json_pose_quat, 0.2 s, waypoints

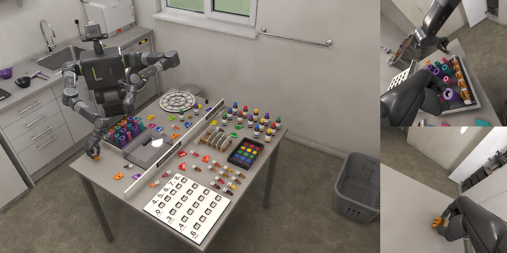R 637 -134 36, 0 -1 -100, 42 -91 1, 6, tips 15 30 124, 16 59 125, 6 43 74, -10 40 66, -21 39 59. L 394 124 147, -1 -1 -100, -82 58 0, 13, tips 15 -27 124, 15 -66 126, 6 -44 70, -10 -41 63, -22 -40 56. Base. Camera 2068 181 1313, -76 16 -63, 25 97 -6
{"right": {"position": [0.637, -0.134, 0.036], "rotation": [0.004, 0.976, 0.217, 0.000], "gripper": 0.006, "thumb": [0.015, 0.030, 0.124], "index": [0.016, 0.059, 0.125], "middle": [0.006, 0.043, 0.074], "ring": [-0.010, 0.040, 0.066], "little": [-0.021, 0.039, 0.059]}, "left": {"position": [0.394, 0.124, 0.147], "rotation": [0.004, 0.459, -0.889, 0.002], "gripper": 0.013, "thumb": [0.015, -0.027, 0.124], "index": [0.015, -0.066, 0.126], "middle": [0.006, -0.044, 0.070], "ring": [-0.010, -0.041, 0.063], "little": [-0.022, -0.040, 0.056]}, "base": [0.000, 0.000, 0.000]}

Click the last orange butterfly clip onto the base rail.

{"right": {"position": [0.637, -0.133, 0.048], "gripper": 0.000, "thumb": [0.016, 0.045, 0.120], "index": [0.018, 0.046, 0.121], "middle": [0.006, 0.043, 0.071], "ring": [-0.010, 0.040, 0.063], "little": [-0.020, 0.039, 0.056]}, "left": {"position": [0.392, 0.156, 0.154], "rotation": [0.003, 0.523, -0.852, -0.001], "middle": [0.006, -0.044, 0.072], "ring": [-0.010, -0.041, 0.064], "little": [-0.021, -0.040, 0.058]}}
